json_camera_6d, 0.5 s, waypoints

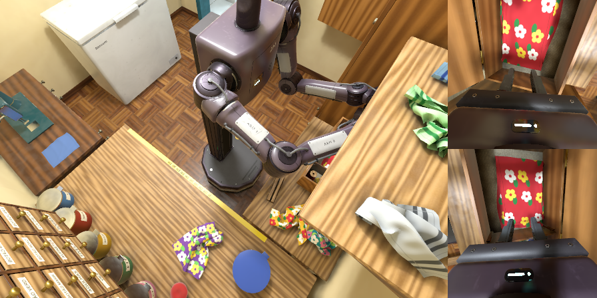R 539 34 915, 40 35 85, 75 41 -52, 36. L 637 -75 962, 23 58 78, -75 -41 52, 34. Base. Camera 1879, -4 -41 -91
{"right": {"position": [0.539, 0.034, 0.915], "rotation": [0.528, -0.843, 0.104, 0.749, 0.405, -0.524], "gripper": 0.036}, "left": {"position": [0.637, -0.075, 0.962], "rotation": [-0.623, 0.702, -0.345, -0.749, -0.408, 0.523], "gripper": 0.034}, "base": [0.000, 0.000, 0.000]}

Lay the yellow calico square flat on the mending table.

{"right": {"position": [0.539, 0.035, 0.915], "rotation": [0.528, -0.843, 0.103, 0.749, 0.406, -0.524], "gripper": 0.036}, "left": {"position": [0.637, -0.075, 0.961], "rotation": [-0.623, 0.703, -0.344, -0.749, -0.408, 0.523], "gripper": 0.034}, "base": [-0.008, -0.011, -0.168]}
